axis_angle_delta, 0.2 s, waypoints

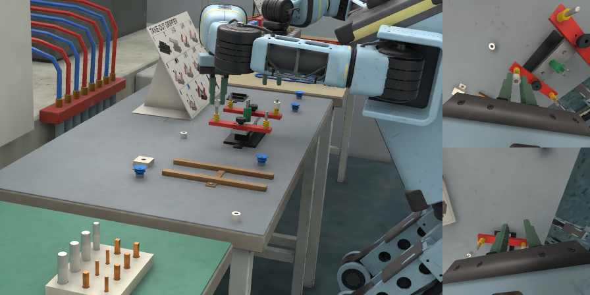R 421 -268 134, -1 0 -100, -94 -35 1, 32. L 520 -28 121, 1 1 -100, -91 -41 -1, 17. Base. Camera 68 1643 581, 24 -92 -32, -96 -27 6

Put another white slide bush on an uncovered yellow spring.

right position: 0.0 0.0 0.0
left position: 0.0 0.0 -0.3; rotation: -0.93 -0.14 -0.34 0.2; gripper: 0.9
base: 0.0 0.0 0.0
